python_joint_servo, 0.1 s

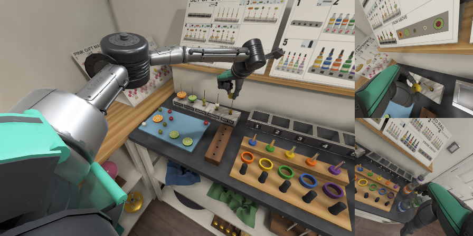R joints 71 56 -41 132 61 -103 58, 442 -177 281, 0 0 -100, 100 0 0, 96, tips 15 -12 123, 21 106 124, 4 106 125, -13 107 122, -28 104 102. L joints 105 35 -105 75 61 -83 102, 656 262 158, 6 -4 -100, -53 -85 0, 10, tips 15 -29 124, 15 -64 126, 7 -44 69, -10 -40 61, -22 -40 56. Torso joints 237. Base. Head 41 35. Camera 125 57 516, 53 53 -66, 65 -76 -9
right.servo_j([1.245, 0.979, -0.722, 2.305, 1.064, -1.795, 1.018])
right.gripper.move(0.096)
right.move_thumb(0.015, -0.012, 0.123)
right.move_index(0.021, 0.106, 0.124)
right.move_middle(0.004, 0.106, 0.125)
right.move_ring(-0.013, 0.107, 0.122)
right.move_little(-0.028, 0.104, 0.102)
left.servo_j([1.827, 0.616, -1.830, 1.305, 1.067, -1.454, 1.787])
left.gripper.move(0.010)
left.move_thumb(0.015, -0.029, 0.124)
left.move_index(0.015, -0.064, 0.126)
left.move_middle(0.007, -0.044, 0.069)
left.move_ring(-0.010, -0.040, 0.061)
left.move_little(-0.022, -0.040, 0.056)
torso.move(0.237)
base.move(0.000, 0.000, 0.000)
head.move(0.713, 0.617)

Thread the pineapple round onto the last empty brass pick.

right.servo_j([1.245, 0.978, -0.722, 2.305, 1.065, -1.795, 1.018])
left.servo_j([1.822, 0.603, -1.827, 1.287, 1.062, -1.448, 1.787])
left.gripper.move(0.000)
left.move_thumb(0.016, -0.034, 0.123)
left.move_index(0.016, -0.060, 0.125)
left.move_little(-0.021, -0.040, 0.056)
